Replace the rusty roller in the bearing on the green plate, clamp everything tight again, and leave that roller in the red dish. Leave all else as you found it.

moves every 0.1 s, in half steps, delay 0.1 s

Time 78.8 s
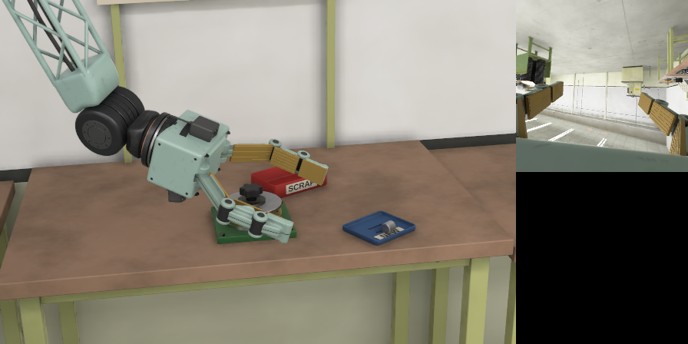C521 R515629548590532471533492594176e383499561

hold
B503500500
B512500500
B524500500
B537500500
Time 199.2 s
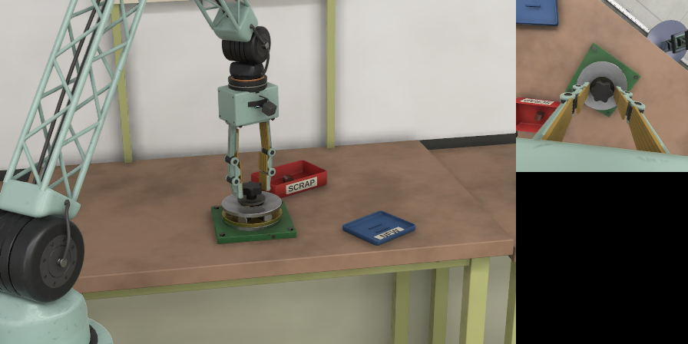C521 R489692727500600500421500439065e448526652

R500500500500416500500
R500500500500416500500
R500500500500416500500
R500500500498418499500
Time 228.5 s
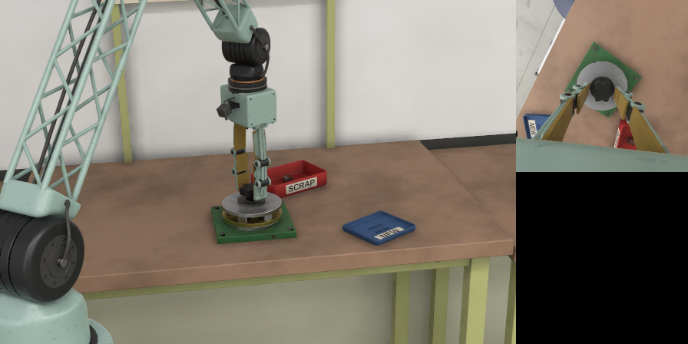C521 R489693727500600500444500583065e448526653

R500500500500500500460
R500500500500500500490
R500500500500500500490
R500500500500500500490
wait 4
R500500500500534500500
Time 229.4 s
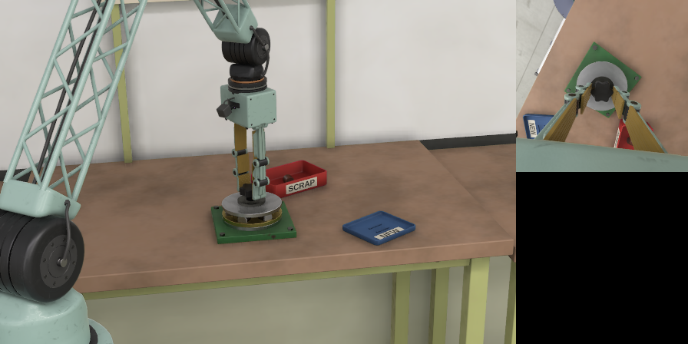C521 R489693727500600500444500583053e448526653

R500500500500570500500
R500500500500584500500
R500500500500584500500
R500500500500582500500
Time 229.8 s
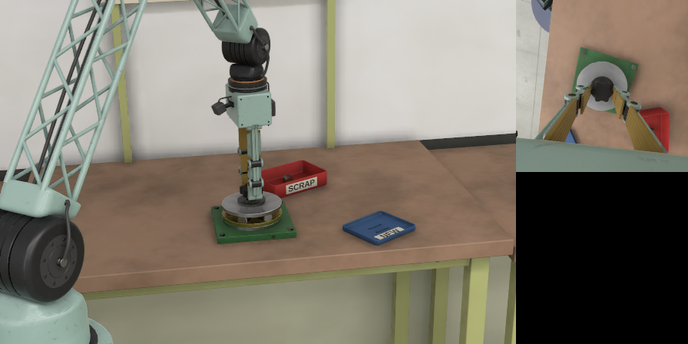C521 R489693727500600500480500598053e448526653

R500500500500582500500
R500500500500584500500
R500500500500584500500
R500500500500582500500
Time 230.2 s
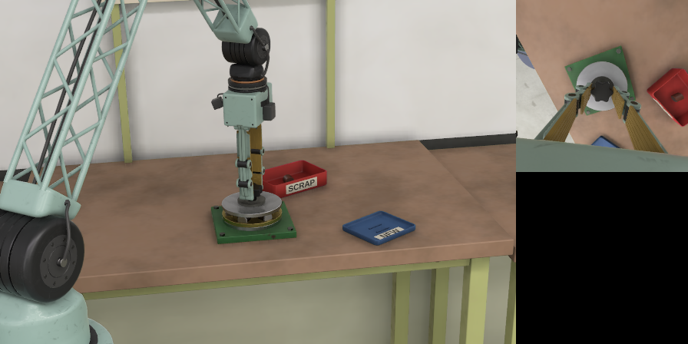C521 R489693727500600500541500591053e448526653

R500500500500584500500
R500500500500580500500
R500500500500576500500
R500500500500572500500
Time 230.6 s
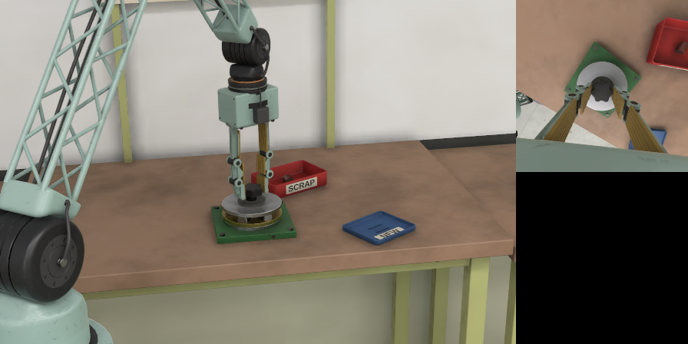C521 R489693727500600500585500552053e448526653

R500500500500572500500
R500500500500572500500
R502500501500572500500
R502500501500572500500
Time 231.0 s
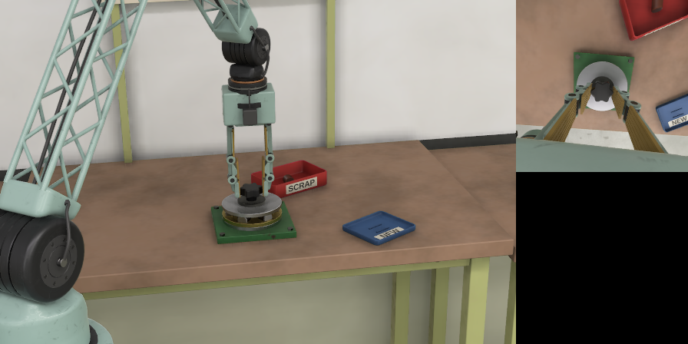C521 R489693727500600500600500501053e448526653

R502500501500570500500
R502500501500570500500
R502500501500572500500
R502500501500572500500
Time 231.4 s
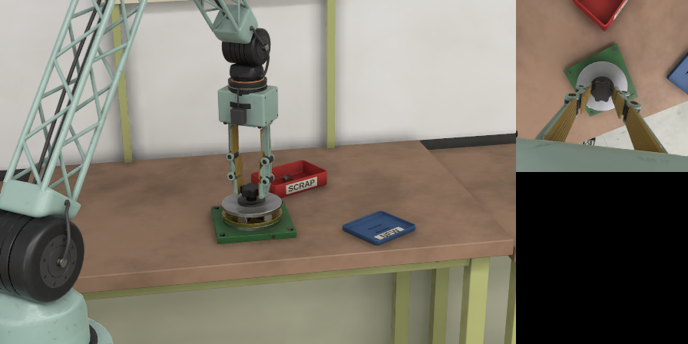C521 R489693727500600500587500451053e448526653

R502500501500572500500
R502500501500572500500
R502500501500574500500
R500500500500498500500
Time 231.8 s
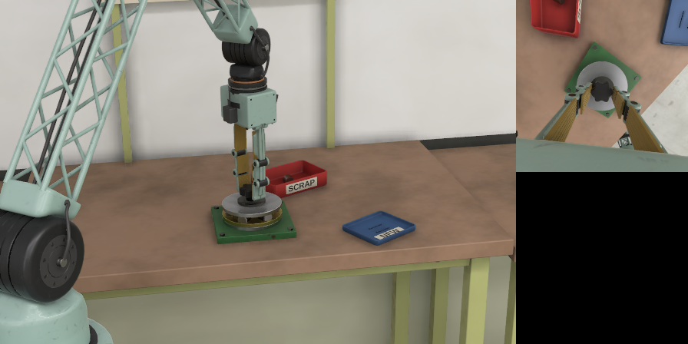C521 R489693727500600500553500415054e448526653

R500500500501474498490
R500500500501482498490
R500500500501500498490
hold
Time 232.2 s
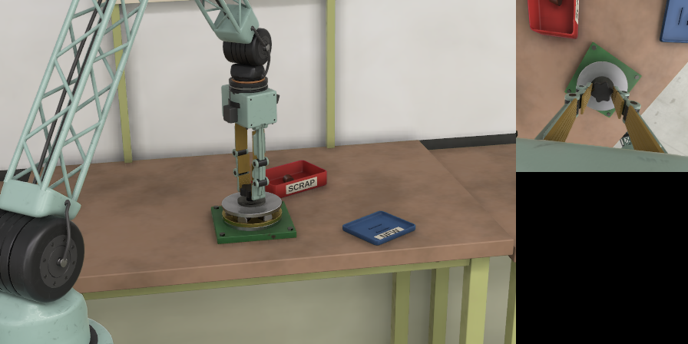C521 R489693727499600500554500416052e448526653

R500500500501502498500
R500500500501514498500
R500500500501528498500
R500500500501528498500
hold
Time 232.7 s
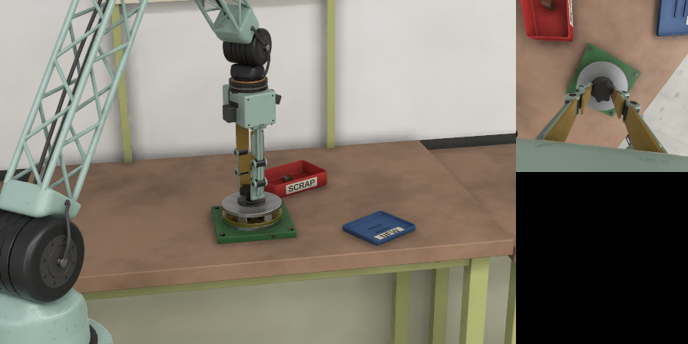C521 R489693727499600500544500410052e448526653

hold
R500500500501518498500
R500500500499532497500
R500500500498542499500
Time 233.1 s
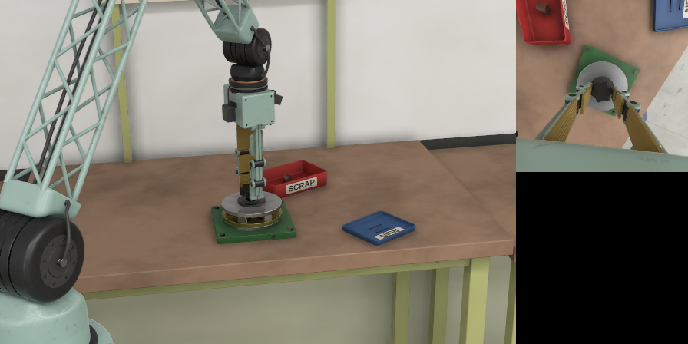C521 R489693727500600500540500408052e448526653

R500500500500552500500
R500500500500544500500
R500500500500530500500
hold
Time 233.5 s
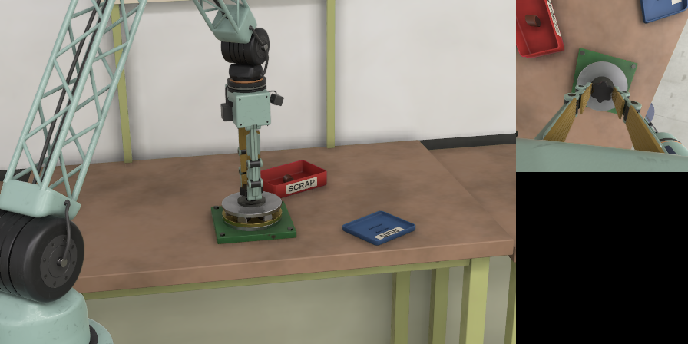C521 R489693727501600500524500403054e448526653

hold
R500500500500520500522
hold
R500500500500518500500
hold
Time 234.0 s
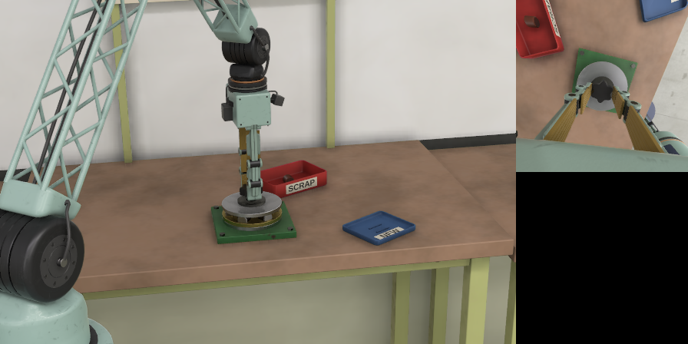C521 R489693727500600500522500403056e448526653

hold
hold
R500498500
R500484500
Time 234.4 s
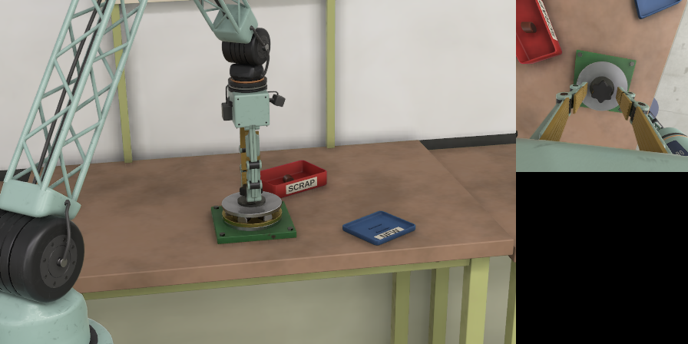C521 R489693727500600500516500401076e448526653

R499464497
R493444489
R490432481
R486436474
